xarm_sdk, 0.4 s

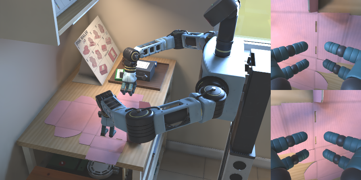R 478 -131 84, -1 29 -96, 0 96 29, 24, tips 19 -20 109, 19 20 109, -19 20 109, -19 -20 109. L 477 139 84, 0 -29 -96, 0 96 -29, 24, tips 19 20 109, 19 -20 109, -19 -20 109, -19 20 109. Base. Camera 114 1157 1062, 20 -79 -58, -97 -25 1
right.set_servo_cartesian([477.5, -131.1, 83.8, 163.4, -0.4, 180.0])
right.set_gripper_position(183)
right.move_thumb(18.6, -20.3, 108.9)
right.move_index(18.6, 19.9, 108.7)
right.move_middle(-18.6, 19.8, 108.8)
right.move_ring(-18.6, -20.2, 109.0)
left.set_servo_cartesian([476.7, 139.1, 84.2, -163.2, -0.2, 180.0])
left.set_gripper_position(183)
left.move_thumb(18.6, 20.5, 108.8)
left.move_index(18.6, -19.8, 108.9)
left.move_middle(-18.6, -19.8, 108.9)
left.move_ring(-18.6, 20.4, 109.2)
base.move(0.0, 0.0, 0.0)

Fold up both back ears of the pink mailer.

right.set_servo_cartesian([583.0, -167.0, 43.2, 165.5, -0.1, 179.8])
right.set_gripper_position(184)
right.move_thumb(18.6, -20.1, 108.8)
right.move_index(18.6, 20.2, 108.9)
right.move_middle(-18.6, 20.3, 108.8)
right.move_ring(-18.6, -19.9, 109.1)
left.set_servo_cartesian([582.4, 173.8, 44.3, -165.4, 0.1, 179.9])
left.set_gripper_position(185)
left.move_thumb(18.6, 20.8, 109.1)
left.move_index(18.6, -19.8, 109.0)
left.move_middle(-18.6, -19.8, 109.0)
left.move_ring(-18.6, 21.1, 109.2)
base.move(-0.1, -0.2, 0.0)
